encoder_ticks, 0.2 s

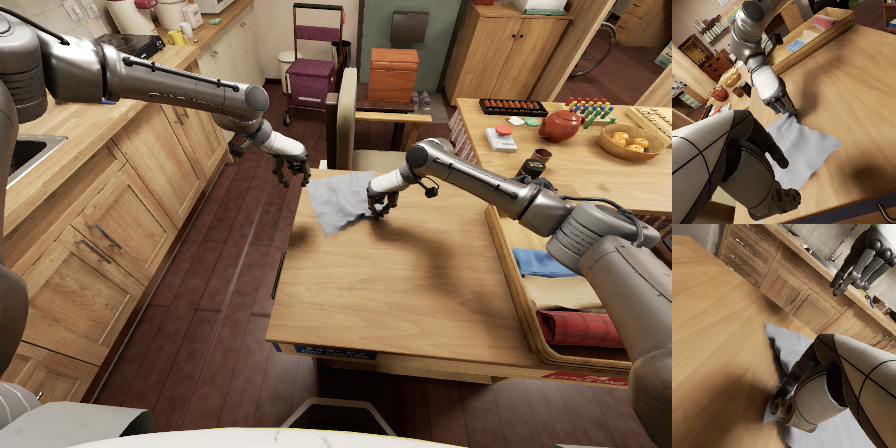R joints 56 36 -58 81 91 -60 -46, 676 -86 29, 0 0 -100, 3 100 0, 0, tips 17 43 134, 18 57 135, 7 49 68, -11 47 60. L joints 93 52 -107 89 139 -34 -55, 678 154 133, 0 0 -100, -18 98 0, 16, tips 15 -28 135, 16 -74 136, 7 -47 80, -11 -43 72. Torso joints 744. Base. Camera 134 6 637, 63 4 -78, 7 -100 0
2687,2463,1386,2969,3088,1364,1528,0,17,43,134,18,57,135,7,49,68,-11,47,60,3110,2642,832,3058,3626,1665,1423,16,15,-28,135,16,-74,136,7,-47,80,-11,-43,72,744,0,0,2048

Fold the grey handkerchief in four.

2682,2470,1386,2984,3084,1367,1537,0,21,78,115,24,25,115,7,48,67,-11,47,60,3112,2638,826,3069,3621,1679,1429,17,14,-28,135,16,-74,136,7,-47,80,-11,-43,72,744,0,0,2048
